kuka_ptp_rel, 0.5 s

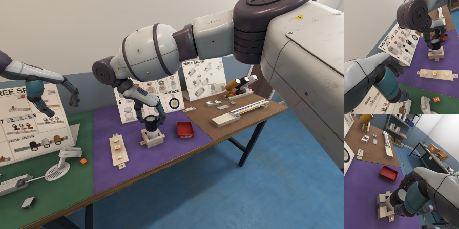R joints 148 10 -115 86 -68 109 -6, 726 0 925, 0 0 -100, -30 -95 0, 58, tips 22 19 153, 34 96 155, 9 97 155. L joints 120 67 -63 109 90 -74 7, 724 311 1028, 0 0 -100, -82 57 1, 58, tips 21 -19 153, 33 -97 154, 9 -98 154. Torso joints 292. Base. Camera 261 -15 1260, 82 -15 -56, -18 -98 0

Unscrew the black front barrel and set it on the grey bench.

R: PTP_REL {A1 -2.80, A2 3.21, A3 -1.19, A4 -11.05, A5 27.32, A6 -6.93, A7 46.52}
R: GRIP(58.0)
L: PTP_REL {A1 0.00, A2 0.09, A3 0.04, A4 0.06, A5 0.06, A6 0.01, A7 -0.02}
L: GRIP(58.4)
